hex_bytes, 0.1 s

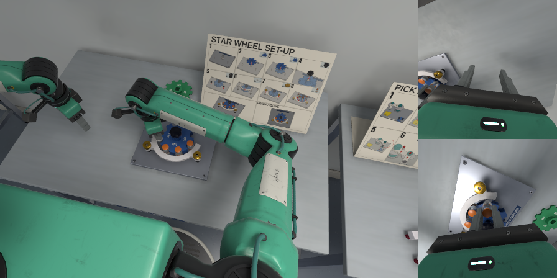R -172 737 419, 1 100 0, -33 0 94, 21. L -415 678 430, 0 100 0, -77 0 64, 60. Base. Camera 825, 1 88 47, 100 -1 0

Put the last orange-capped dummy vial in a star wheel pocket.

7FC801821800800800FE0800800800800800800755800800800
